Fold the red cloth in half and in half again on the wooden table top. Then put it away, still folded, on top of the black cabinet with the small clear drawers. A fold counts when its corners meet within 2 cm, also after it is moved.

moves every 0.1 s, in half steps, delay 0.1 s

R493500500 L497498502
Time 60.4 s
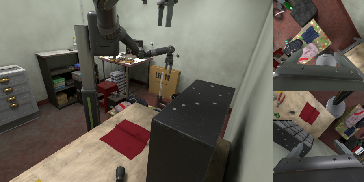C525 R530503423500600500487500599110e472476388 L584611603500600500513500401110e511566601

R493494500e500494500 L497492502
R493480500e502482499 L497478502e504476500
R493466500e498462501 L498464501e504460500
R493456500e490440506 L497456499e506454498
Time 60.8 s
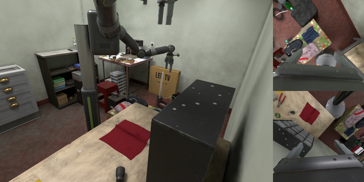C525 R530498423500600500487500599110e472471388 L584606603500600500513500401110e511561601

R491456501e493446504 L496456500e504454500
R492468503e511478495 L497466502e503458498
R496484500e509498496 L497482502
R496498498e503500498
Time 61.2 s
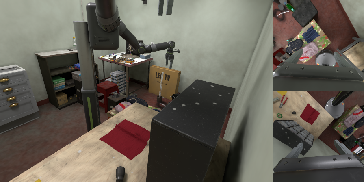C525 R530491423500600500487500599110e472464388 L584599603500600500513500401110e511554601

Re498500501 L498500501
hold
hold
hold
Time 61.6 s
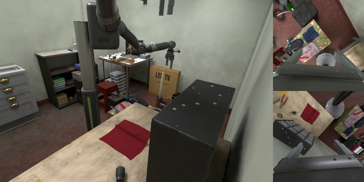C525 R530491423500600500487500599110e472464388 L584599603500600500513500401110e511554601

R494504499
R505518497502504499500
R521538491502508499500e516524495
R536562486504512500500e519532493
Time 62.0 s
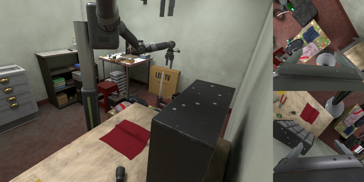C525 R533495422500600501490499600110e474467387 L584599603500600500513500401110e511554601

R544584484506516498500e526550488
R547608477506520498500
R545630471505524497500
R539650468503526498500
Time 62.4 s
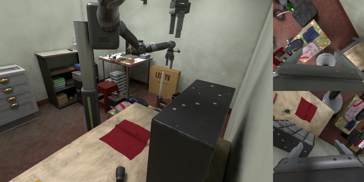C525 R545519417501600506505494600110e478479385 L584599603500600500513500401110e511554601

R522668464503530498500
R504682462502532499500
R481686460500534500500
R460684459498532501500
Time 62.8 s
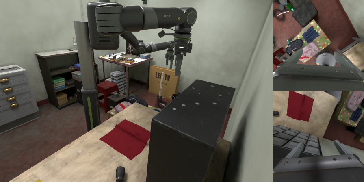C525 R548554410502600507525492596110e478497383 L584599603500600500513500401110e511554601

R441674460496530500500
R428658465494528502500
R420638471494526502500
R418614476494522502500
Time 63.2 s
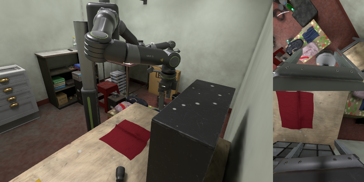C525 R535592401502600504546495588110e465520384 L584599603500600500513500401110e511554601

R426588481495516503500
R442562487495512503500
R461536494496508500500
R480514499
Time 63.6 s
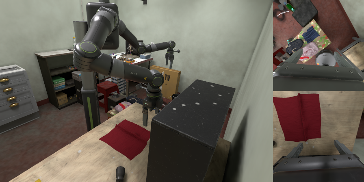C525 R520610397500600500557500582110e451530388 L584599603500600500513500401110e511554601

hold
R498498501
hold
hold
hold
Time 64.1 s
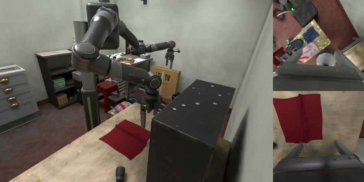C525 R520611397500600500557500582110e451531388 L584599603500600500513500401110e511554601

R497496502
R495494503
hold
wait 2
R497516502500500500460
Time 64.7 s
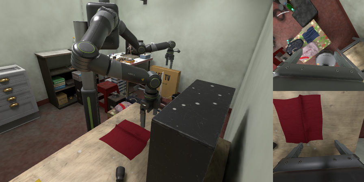C525 R519611397500600500557500582110e451530388 L584599603500600500513500401110e511554601

R497534502500500500460
R497540502500500500460
R498536501
R499522503500500500460
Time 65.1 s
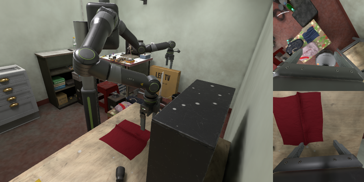C525 R519618397500600500557500582089e450539393 L584599603500600500513500401110e511554601

R497506502500500500468
hold
hold
hold
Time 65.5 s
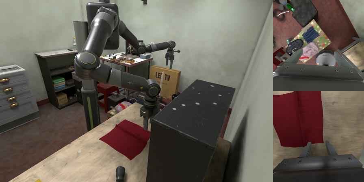C525 R519620397500600500557500582050e450540393 L584599603500600500513500401110e511554601

hold
R502524499498500501500
R506548498
R506548498497502499500
R502536499
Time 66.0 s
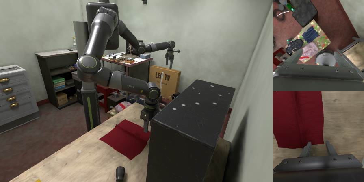C525 R520625397499600500557500582050e451546397 L584599603500600500513500401110e511554601

R498530501
R498524501
R498514501
hold
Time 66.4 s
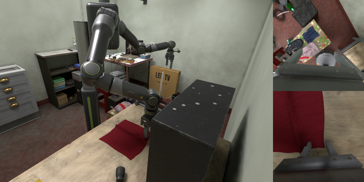C525 R521632397499600498558502582050e452552401 L584599603500600500513500401110e511554601

hold
hold
R496506500502500499460 L499498498
R493504497502500499460
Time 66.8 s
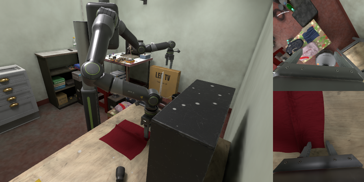C525 R521632397499600498558502582050e453552401 L584599603500600500513500401110e511554601

R490504492502500499460
R487504487
R486504485
R486504485
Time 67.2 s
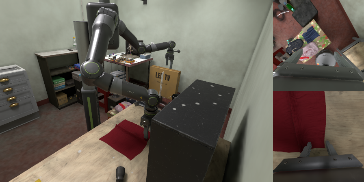C525 R520632395500600498557502582049e452550400 L584599603500600500513500401110e511554601

R486504485
R485504488
R492504495502500499490
R497504502503500501490
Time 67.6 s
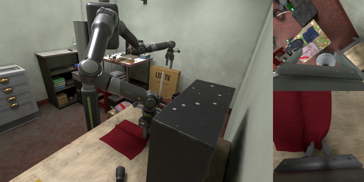C525 R518632392499600498557502582021e451549399 L584599603500600500513500401110e511554600

R499504506503500501495
R499504506502500499495
R496504500500502500490
R496504500502502499495
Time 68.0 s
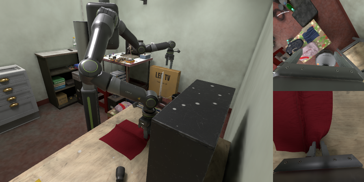C525 R518632392499600498557502582010e451549399 L584599603500600500513500401110e511554601

hold
R496504500500500500500
hold
hold
R488478493
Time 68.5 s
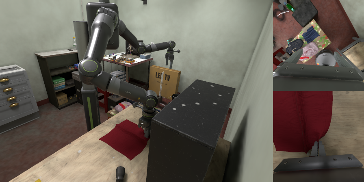C525 R518632392500600499557501582003e451549399 L584599603500600500513500401110e511554600

R482452483
R479440475
R474442471502502499500
R468448461
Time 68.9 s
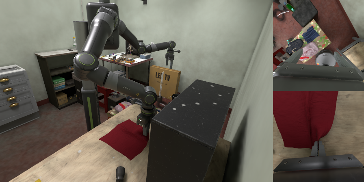C525 R514623387499600499558501582003e447534390 L584599603500600500513500401110e511554601

R465456456
R477474472
hold
hold
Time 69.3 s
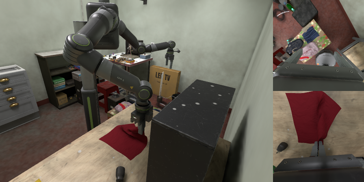C525 R509616380500600499558501581003e446523386 L584599603500600500513500401110e511554601

R497498502
hold
hold
hold
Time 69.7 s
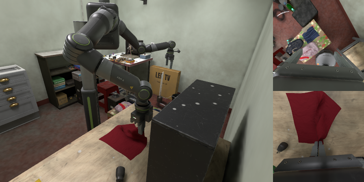C525 R509616380500600499558501581003e446523386 L584599603500600500513500401110e511554601

hold
hold
R480514477
R465530453
R464538454502502499500
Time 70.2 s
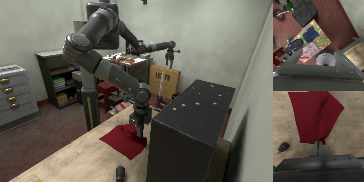C525 R507618376499600499558501581003e446523386 L584599603500600500513500401110e511554601

R470540465
R478544474
R485542481
R491524489
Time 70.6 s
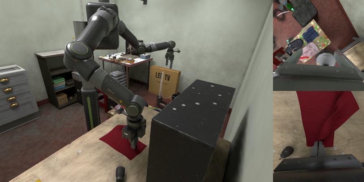C525 R501628369500600501559500581003e444530389 L584599603500600500513500401110e511554601

R494506499
R497498502
hold
hold
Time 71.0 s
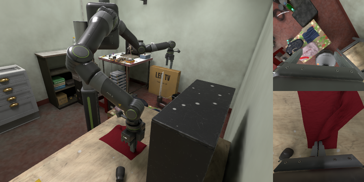C525 R500630368500600500559500581003e444534391 L584599603500600500513500401110e511554601

R497498499500500500540
R496498498500500500540
R493498497499500498540
R491496494499500498540
R490496492500500500540
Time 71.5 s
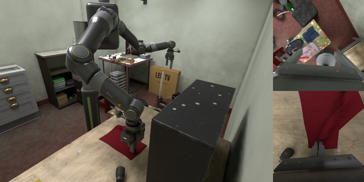C525 R500630367500600500559500581011e444533390 L584599603500600500513500401110e511554601

R489494490498500501532
R491478494
R492458503500504500500
R491456523500516500500
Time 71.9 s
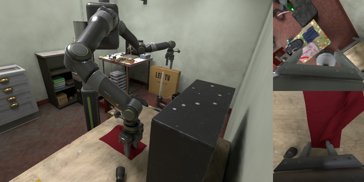C525 R498627365500600499559501581050e443527388 L584599603500600500513500401110e511554601

R493462540500528500500
R495470551502534499500
R494478554502534499500
R494488554500534500500
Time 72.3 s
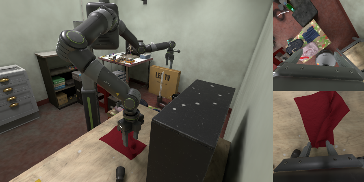C525 R497620372500600500573500569050e441520386 L584599603500600500513500401110e511554601

R494494554500534500500
R492500555500536500500
R494500554500536500500
R494500554500534500500
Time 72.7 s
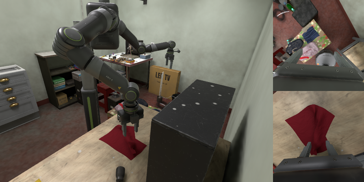C525 R496619384500600499588501547050e438519386 L584599603500600500513500401110e511554601

R492502555500534500500
R494502554499534498500
R494500554501534497500
R494500554502534499500
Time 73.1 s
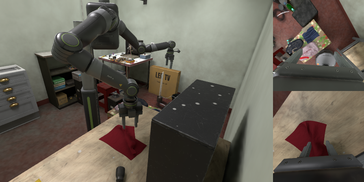C525 R495620396500600499597500523050e435523389 L584599603500600500513500401110e511554601

R494500549500532500500
R496500531500520500500
hold
hold
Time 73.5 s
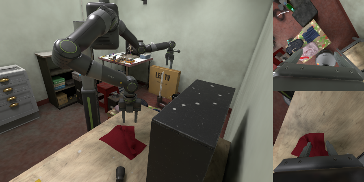C525 R495620405500600499600500501050e432529392 L584599603500600500513500401110e511554601

hold
hold
R501522502501498502500
R507546503
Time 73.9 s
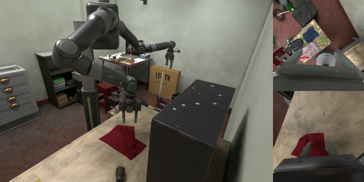C525 R495620405500600500600500501050e432529392 L584599603500600500513500401110e511554601

R507548503500498500500
R504538502
R499530503
R497524502
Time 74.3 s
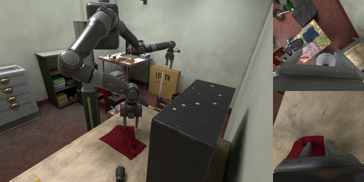C525 R496631405499600500600501502050e431543400 L584599603500600500513500401110e511554601

R498512501500500500500
R498506501
hold
hold
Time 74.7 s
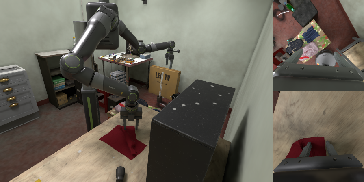C525 R496632405498600500600502503050e432544400 L584599603500600500513500401110e511554600

R496504500499500498460
R491504501499500498460
R486504500501500497460
R481504500
R478506500
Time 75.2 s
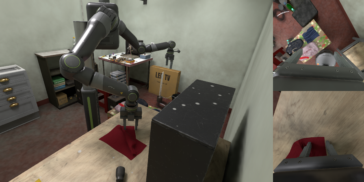C525 R495632405498600500600502503042e430543400 L584599603500600500513500401110e511554600

R483506499499502498490
R487506499499502498490
R487506499499500498495
R487506499500500500495
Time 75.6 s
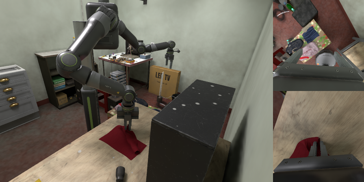C525 R492632405499600500600501503011e429542400 L583599603500600500513500401110e511554600

R490506499500500500490
R496506500501500497491
R497506499499502498495
hold
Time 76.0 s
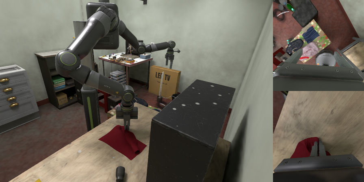C525 R491632405499600500600501503004e428541400 L584599603500600500513500401110e511554600

R496506500500500500500
hold
hold
hold
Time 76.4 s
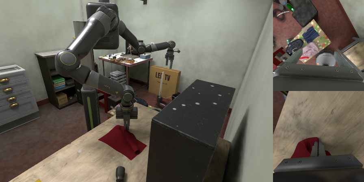C525 R490632405499600500600501503002e428541400 L584599603500600500513500401110e511554600

hold
R490480495500486500500
R480458491500470500500
R476450489501464497500
R474454488501464497500
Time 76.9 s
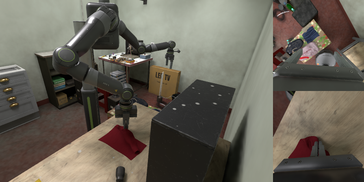C525 R488627404499600500598501517002e427530394 L584599603500600500513500401110e511554600

R471462488500464500500
R470472486500464500500
R469478484500464500500
R470480486500466500500
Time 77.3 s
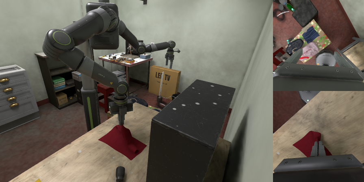C525 R482620400500600500590500544002e427516389 L584599603500600500513500401110e511554601

R480486491500480500500
hold
hold
hold
